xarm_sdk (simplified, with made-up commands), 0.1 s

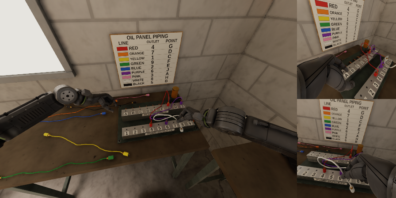R 432 -136 173, 4 55 -84, 100 -7 0, 0, tips 13 36 105, 13 46 106, 5 38 53, -9 36 47, -18 35 43. L 509 175 179, -21 -63 -75, -97 20 10, 17, tips 13 -19 105, 13 -60 105, 5 -37 63, -9 -33 56, -18 -33 50. Base. Head 0 42. Camera 137 0 572, 74 0 -67, 0 -100 0
right.set_servo_cartesian([432.5, -136.4, 172.8, 179.9, -33.4, 86.0])
right.set_gripper_position(0)
right.move_thumb(12.7, 36.3, 105.5)
right.move_index(13.4, 46.4, 106.3)
right.move_middle(5.3, 37.7, 53.3)
right.move_ring(-8.6, 36.4, 46.9)
right.move_little(-18.4, 35.4, 42.8)
left.set_servo_cartesian([508.8, 174.9, 178.8, 172.6, -41.3, -96.9])
left.set_gripper_position(180)
left.move_thumb(12.7, -18.8, 104.7)
left.move_index(12.8, -59.8, 105.3)
left.move_middle(5.3, -37.1, 63.1)
left.move_ring(-8.6, -33.2, 56.1)
left.move_little(-17.9, -32.7, 49.8)
base.move(0.0, 0.0, 0.0)
head.move(0.1, 42.0)

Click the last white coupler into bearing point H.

right.set_servo_cartesian([420.4, -143.6, 146.4, 180.1, -34.6, 85.1])
right.set_gripper_position(4)
right.move_thumb(15.1, 56.6, 97.7)
right.move_index(17.1, 27.1, 98.4)
right.move_middle(5.4, 37.5, 53.6)
right.move_ring(-9.0, 35.8, 46.3)
right.move_little(-18.0, 34.9, 42.7)
left.set_servo_cartesian([508.9, 174.9, 178.7, 172.6, -41.3, -96.9])
left.set_gripper_position(179)
left.move_thumb(12.4, -18.5, 104.8)
left.move_index(12.6, -59.8, 105.3)
left.move_middle(5.2, -37.1, 63.4)
left.move_ring(-8.7, -33.2, 55.9)
left.move_little(-17.3, -32.8, 49.2)
base.move(0.1, 0.2, 0.0)
